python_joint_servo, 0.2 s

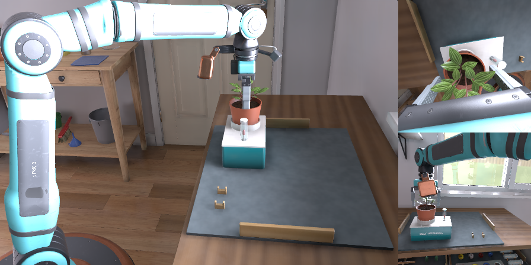R joints -46 7 90 0 82 -149, 530 483 186, -1 0 -100, 26 -97 0, 110. Camera 779 -525 633, -33 81 -48, 94 35 -6
arm.servo_j([-0.799, 0.130, 1.579, 0.004, 1.434, -2.602])
arm.gripper.move(0.110)

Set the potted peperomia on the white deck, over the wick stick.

arm.servo_j([-0.799, 0.130, 1.493, 0.004, 1.520, -2.601])
